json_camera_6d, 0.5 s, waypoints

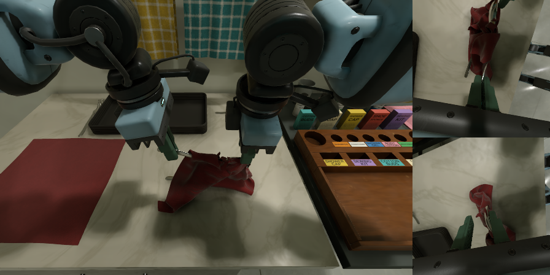R 77 24 349, 2 60 80, -5 80 -60, 30. L -65 27 331, 20 69 69, 1 70 -71, 3. Base. Head 0 45. Camera 1207, 0 -71 -71
{"right": {"position": [0.077, 0.024, 0.349], "rotation": [0.999, 0.026, -0.042, -0.047, 0.796, -0.603], "gripper": 0.030}, "left": {"position": [-0.065, 0.027, 0.331], "rotation": [0.980, -0.148, -0.135, 0.008, 0.704, -0.710], "gripper": 0.003}, "base": [0.000, 0.000, 0.000], "head": [0.001, 0.784]}

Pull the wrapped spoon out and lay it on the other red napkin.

{"right": {"position": [0.087, 0.019, 0.339], "rotation": [1.000, 0.016, -0.024, -0.028, 0.743, -0.669], "gripper": 0.037}, "left": {"position": [-0.095, 0.036, 0.339], "rotation": [0.978, -0.154, -0.142, 0.008, 0.704, -0.710], "gripper": 0.004}, "base": [0.000, 0.000, 0.000], "head": [0.001, 0.784]}
